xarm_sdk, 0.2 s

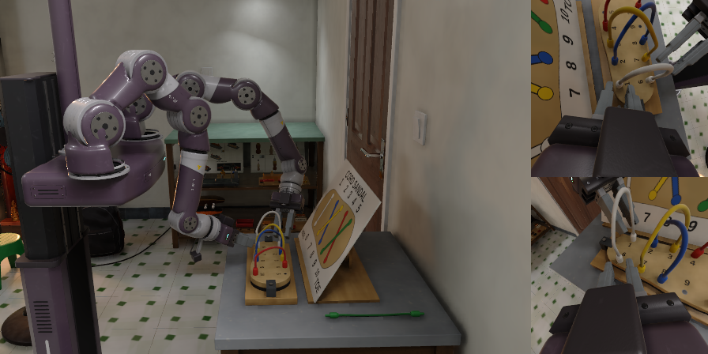R 375 62 877, 70 52 -49, 59 -80 1, 24. L 479 106 879, -20 -61 -77, -95 30 0, 24. Base. Camera 428 -1221 1433, 0 96 -27, 100 -1 -1
right.set_servo_cartesian([375.0, 62.3, 877.3, 179.4, -60.7, 37.0])
right.set_gripper_position(215)
left.set_servo_cartesian([479.2, 106.1, 879.2, 179.7, -39.9, -107.4])
left.set_gripper_position(221)
base.move(0.0, 0.0, 0.0)

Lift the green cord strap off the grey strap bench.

right.set_servo_cartesian([356.9, 28.4, 901.6, 178.9, -59.5, 36.7])
left.set_servo_cartesian([484.0, 123.4, 890.7, 179.6, -39.8, -107.4])
base.move(0.0, -0.1, 0.0)
